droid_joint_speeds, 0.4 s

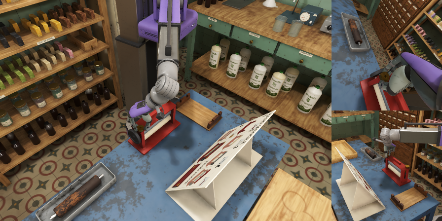R joints 60 85 197 -35 -87 97, 305 -644 147, 4 1 -100, -90 -44 -4, 22, tips 16 28 122, 24 65 123, 6 65 122, -8 28 64, -17 31 57. Torso joints 693. Base. Camera 689 -1092 852, -35 60 -72, 85 53 2

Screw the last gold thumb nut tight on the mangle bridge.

[0.10, 0.03, 0.182, 0.50, -0.93, 1.58, 0.92, 0.000, 0.000, 0.000, 0.000, 0.000, 0.000, 0.000, 0.000, 0.000, 0.000, 0.000, 0.000, 0.000, 0.000, 0.000, 0.000, 0.000, 0.000, 0.000]
